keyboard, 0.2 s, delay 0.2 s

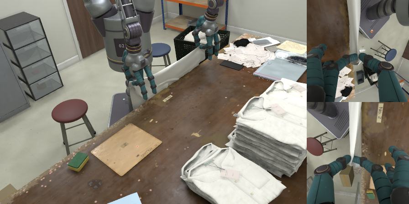R -202 917 1429, -11 99 10, 70 15 -70, 0, tips 0 -39 230, 37 124 232, 0 -12 226, -37 124 232. L 241 922 1866, -24 94 25, -66 -35 66, 0, tips 0 18 230, 37 -124 232, 0 -11 230, -37 -124 232. Camera 1851, -6 60 80, 99 10 0

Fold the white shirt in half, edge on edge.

R> d27 f18 s27 k1 l1 L> d28 f16 s29 k2 l2
